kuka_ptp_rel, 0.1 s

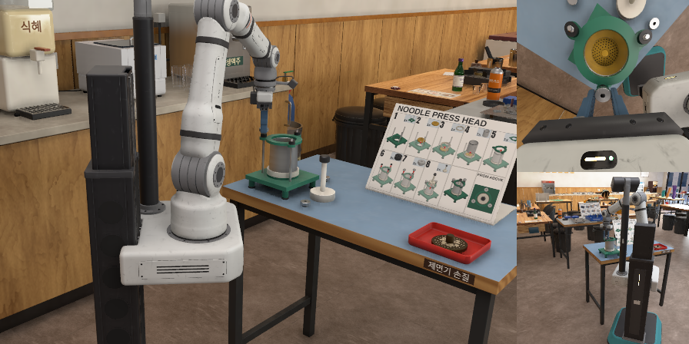R joints -62 9 111 0 60 69, 270 387 196, 0 0 -100, -13 -99 0, 29. Torso joints 392. Base. Camera 49 -1415 656, 11 94 -32, 99 -11 3

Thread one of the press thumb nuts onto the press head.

PTP_REL {A1 0.00, A2 0.02, A3 -0.02, A4 0.00, A5 0.02, A6 12.94}
GRIP(0.0)
